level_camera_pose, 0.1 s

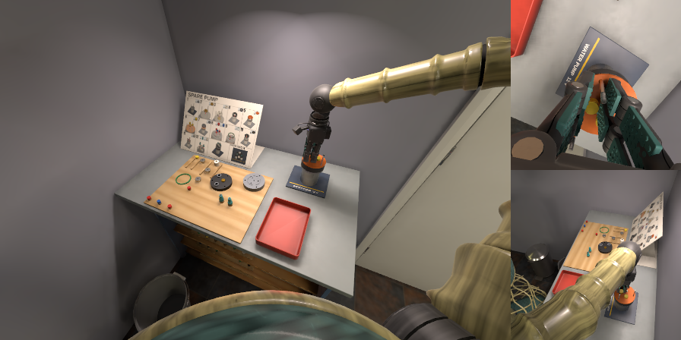R 216 483 601, 0 100 0, 16 0 99, 17. Base. Head -13 43. Camera 1522, 0 68 73, 100 0 0
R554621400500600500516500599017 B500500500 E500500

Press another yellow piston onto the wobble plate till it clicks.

R554623400500600500516500599009
